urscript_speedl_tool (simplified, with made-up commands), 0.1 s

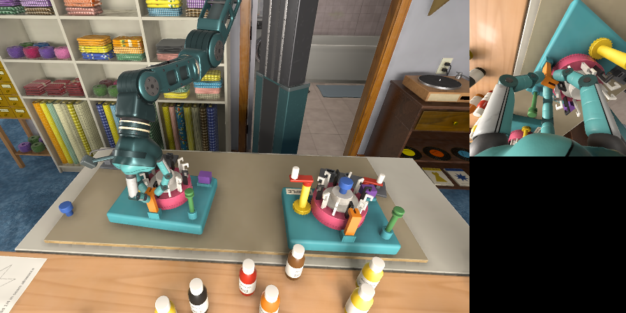R -201 425 431, 1 100 2, 16 -3 99, 19, tips 0 -15 151, 17 10 151, -17 10 151. Base. Camera 559, 0 59 80, 100 0 0

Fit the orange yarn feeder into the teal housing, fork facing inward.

speedl(in_tool([0.000, 0.000, 0.000, 0.00, 0.00, 0.00]), a=5)
rq_move(219)
set_thumb([0.000, -0.011, 0.000])
set_index([0.014, 0.008, -0.004])
set_middle([-0.013, 0.008, -0.005])
set_base([0.000, 0.000, 0.00])
